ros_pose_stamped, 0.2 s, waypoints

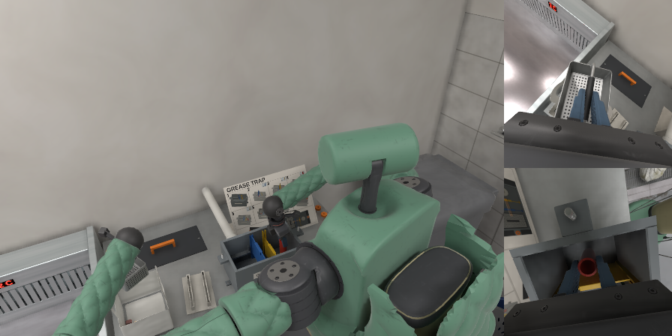R 527 -140 133, -6 -17 -98, -96 27 1, 30. L 686 467 347, 62 8 -78, 20 -98 5, 12. Base. Camera -332 631 1304, 66 -49 -56, -63 -78 -6
right_pose: {position: {x: 0.5269, y: -0.1395, z: 0.1330}, orientation: {x: 0.602, y: -0.793, z: 0.052, w: 0.075}}
right_gripper: {position: 0.0300}
left_pose: {position: {x: 0.6857, y: 0.4670, z: 0.3469}, orientation: {x: -0.938, y: -0.101, z: -0.330, w: 0.008}}
left_gripper: {position: 0.0121}
base: {forward: 0.0000, left: 0.0000, turn_left: 0.000}

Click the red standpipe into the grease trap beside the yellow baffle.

right_pose: {position: {x: 0.5274, y: -0.1393, z: 0.1178}, orientation: {x: 0.602, y: -0.793, z: 0.053, w: 0.074}}
right_gripper: {position: 0.0000}
left_pose: {position: {x: 0.6862, y: 0.4675, z: 0.3470}, orientation: {x: -0.938, y: -0.101, z: -0.331, w: 0.008}}
left_gripper: {position: 0.0000}
base: {forward: 0.0000, left: 0.0001, turn_left: 0.000}
